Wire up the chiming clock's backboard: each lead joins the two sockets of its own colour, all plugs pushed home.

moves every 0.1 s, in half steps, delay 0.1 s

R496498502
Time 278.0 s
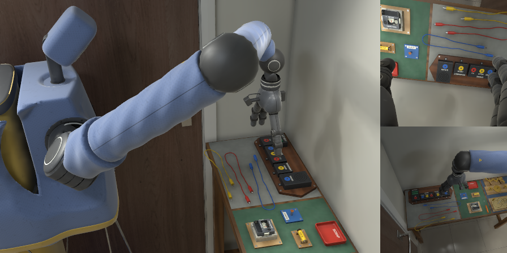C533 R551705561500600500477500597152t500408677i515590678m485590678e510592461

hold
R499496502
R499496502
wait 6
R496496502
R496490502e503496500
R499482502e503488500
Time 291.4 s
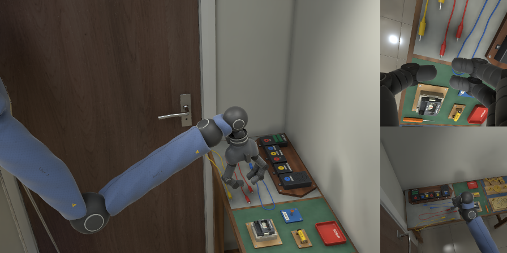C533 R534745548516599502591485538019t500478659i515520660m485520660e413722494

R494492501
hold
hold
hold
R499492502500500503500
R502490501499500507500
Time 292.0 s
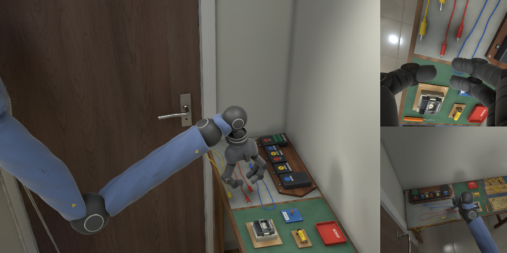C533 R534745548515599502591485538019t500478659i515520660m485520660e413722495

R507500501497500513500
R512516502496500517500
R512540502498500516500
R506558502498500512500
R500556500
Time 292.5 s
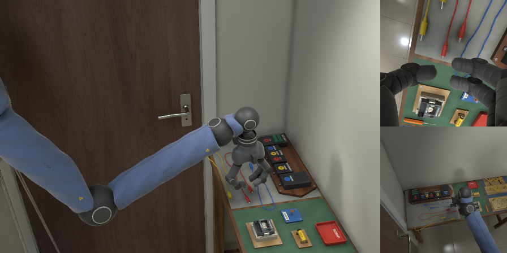C533 R536753548501600500592499538019t500478659i515520660m485520660e419718500

R498544499499500502500
R497532500
R499518502
R499506502
hold
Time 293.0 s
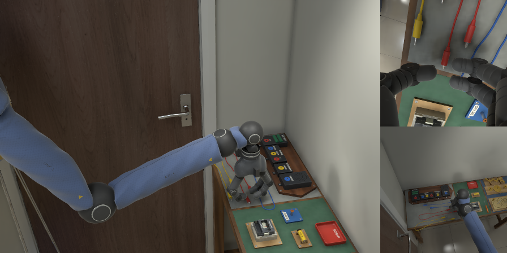C533 R537761548500600500592500538019t500478659i515520660m485520660e418719501

hold
R497498500
R497502500
R496506502
R498508503
R499508502
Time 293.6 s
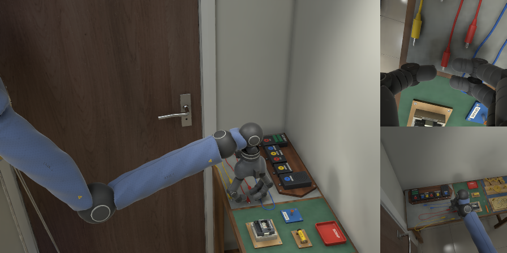C533 R536763548500600500592500538019t500478659i515520660m485520660e417719502

R499506502
R498506503
R498508503
R496506505
R496504505
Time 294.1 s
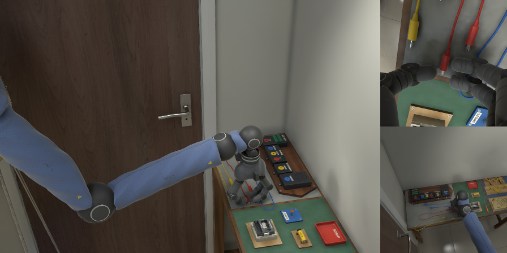C533 R537766548500600500592500538019t500478659i515520660m485520660e417719502

R496504505
R496504505
R498502503
R499502502
R497502500
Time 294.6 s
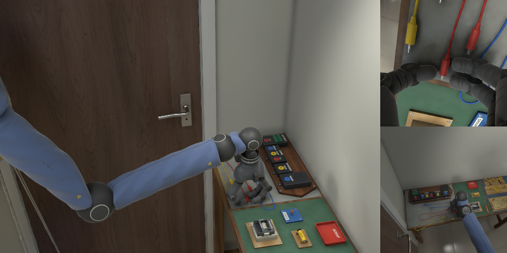C533 R536768549500600500592500538019t500478659i515520660m485520660e416720503

R496502502
R497496500t500499500
hold
hold
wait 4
R499496502
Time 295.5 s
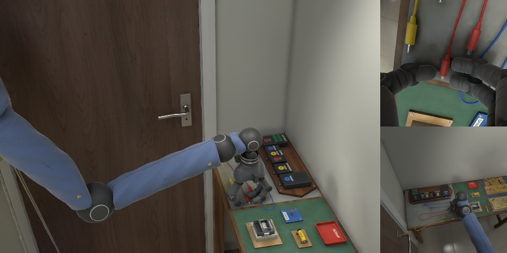C533 R536768549500600500592500538020t500478658i515520660m485520660e416720503

R499496504
R497496510
R496496512
R494496511
R494496511
R494498513
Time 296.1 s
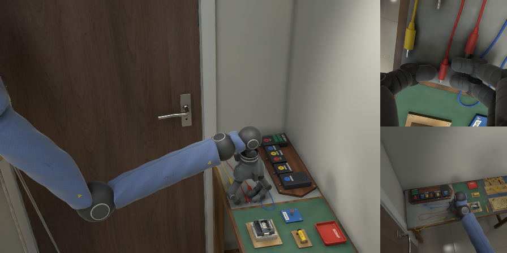C533 R536768552500600500592500538020t500478658i515520660m485520660e416719504

R496498512
R497500508
R499502502
R497504500
R497496500
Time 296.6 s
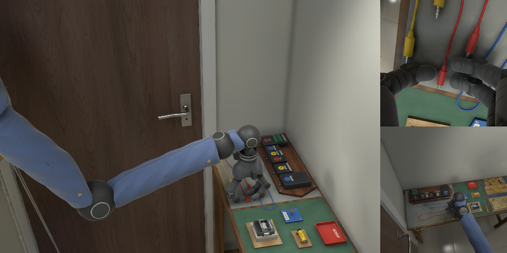C533 R535768554500600500592500538020t500478658i515520660m485520660e416719504

Ri500500501
hold
hold
hold
hold
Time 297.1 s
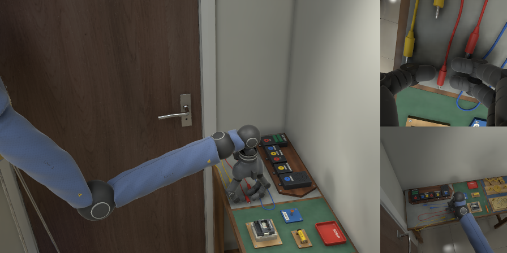C533 R535768554500600500592500538020t500478658i515520660m485520660e416719504

R498498499
hold
Ri500501500
hold
hold
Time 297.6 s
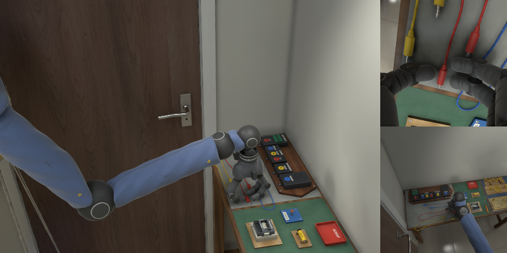C533 R535768553500600500592500538020t500478658i515520660m485520660e416719504

Rt500504500i500497500m500497500
Rt500505500i500495500m500495500
R497498500t500505500m500495500
Rt500504500i500495500m500495500
Rt500503500i500495500m500495500
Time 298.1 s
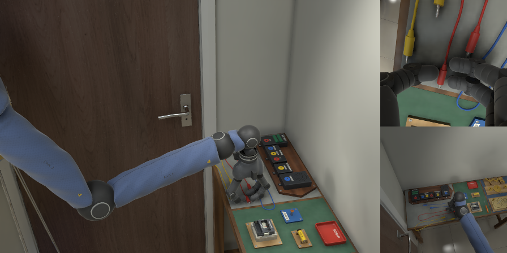C533 R535768553500600500592500538011t500483658i515516660m485516660e416719504

Rt500503500i500495500m500495500
Rt500503500i500495500m500495500
Rt500501499i500498499m500498499
Rt500510494i500492495m500491495
Rt500517488i500486491m500485491
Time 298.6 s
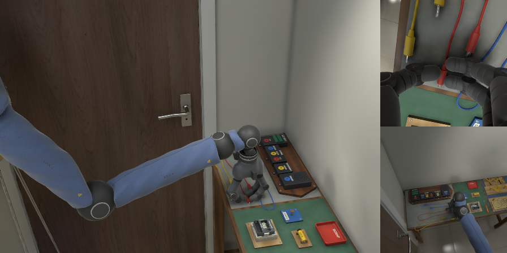C533 R535768553500600500592500538004t500485659i515512660m485511660e416719504

Rt500520487i500483490m500483490
Rt500518488i500485491m500484491
Rt500515491i500487493m500487493
Rt500514492i500489494m500488494
hold
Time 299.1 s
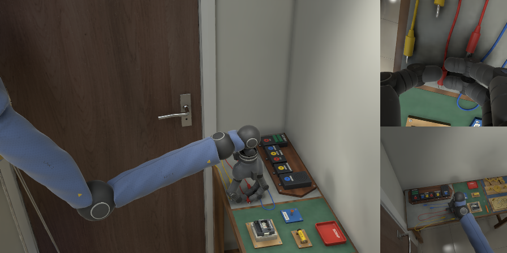C533 R535768553500600500592500538001t500487658i515510659m485510660e416719504

Ri500488494
hold
hold
Rt500515491i500487493m500487493
Re497500513
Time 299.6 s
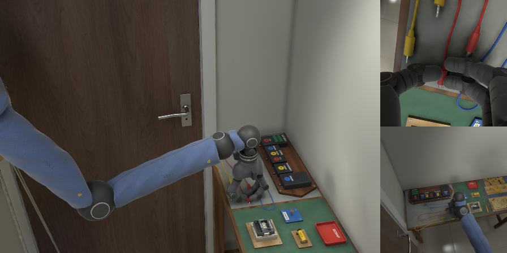C533 R535768553500600500592500538001t500487658i515510660m485510660e416719504

hold
R497498500
Re499496514
hold
R497496500t500517489i500486492m500485491
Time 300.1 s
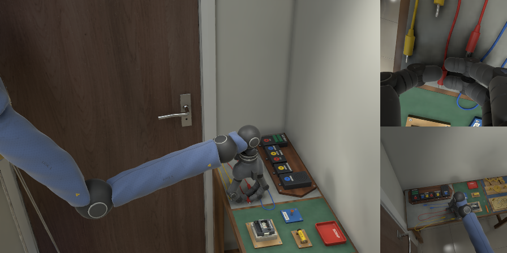C533 R535768553500600500592500539001t500487658i515510660m485510660e414719507

R497488500t500514491i500488493m500487493
R499474502
R499454504502504497500e502498514
R500438510506510489500e493502512
R500430526512520479500
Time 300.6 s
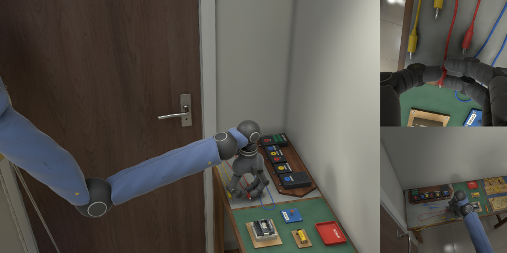C533 R536759554504600502594496535001t500487658i515510660m485510660e413720509

R504430539516530470500
R505440548521532468500t500516490i500486492m500486492
R508450555525532466500t500518488i500485491m500484491
R509462559526532467500t500520487i500483490m500482490
R512468558528532468500
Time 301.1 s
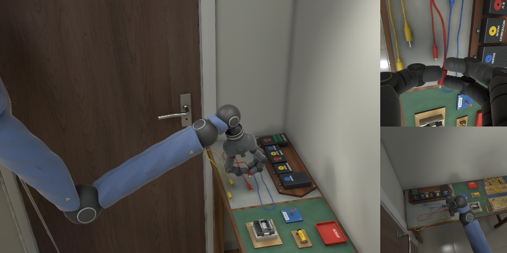C533 R539744567535592515593464502001t500487658i515510660m485510660e404725505

R513474561531530468500
R514480562532528469500t500520486i500483490
R513484567535528469500
R515484568536526470500
R515488568538524472500
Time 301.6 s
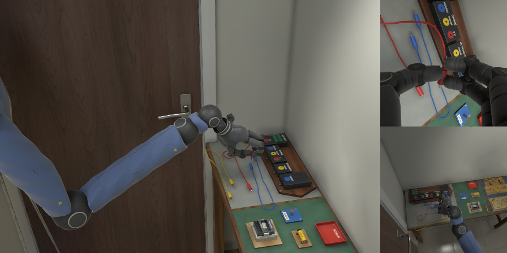C533 R545738585564572527576446464000t500487658i515510660m485510660e395729506

R515492568541522471500e445508550
R518496568541520471500e463506527
R518500568542518472500e479502517
R519502569544516474500e494498508
R521506570544514474500e515496497
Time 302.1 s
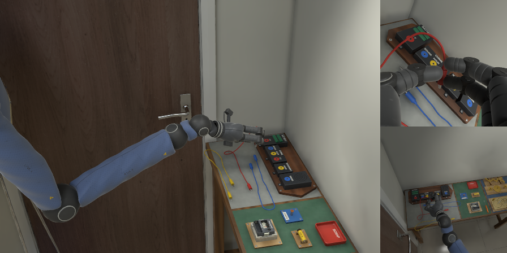C533 R551737604584541536553451431000t500487658i515510660m485510660e386729514

R522510571546510475500e525492504
R524514573546508475500e532486518
R525518574546506475500e541478532
R528522571544502476500
R525528561534500483500e547466553
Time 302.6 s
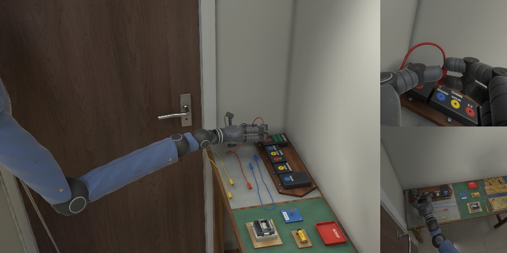C533 R559740623592505539539476411000t500487658i515510660m485510660e394725521

R523528549522500489500e558464539
R518524529t500519487i500484491m500483490e548470526
R512516514501500498500t500516490i500487493m500486492
R502506507t500515491
hold
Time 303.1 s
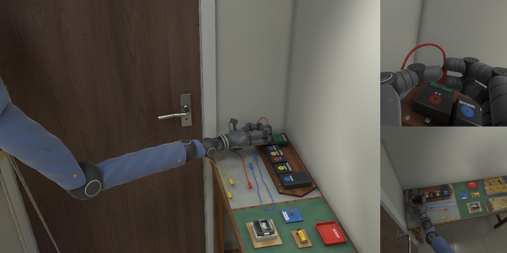C533 R564746631592496539537482409001t500487659i515510660m485510660e403719528

hold
hold
Rt500512492i500490494m500489494
Rt500510494i500492495m500491495
R499500502t500508496i500494497m500493497
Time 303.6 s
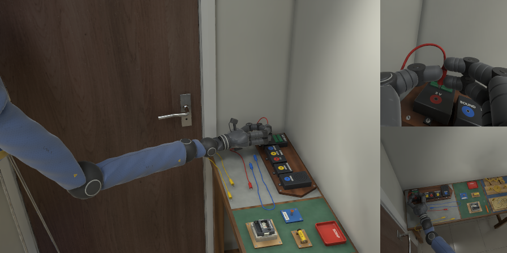C533 R564746631592497539538482409001t500487659i515510660m485510661e403719528

hold
R499498502t500507496m500493497
Rm500493496
hold
Rt500508495m500492495
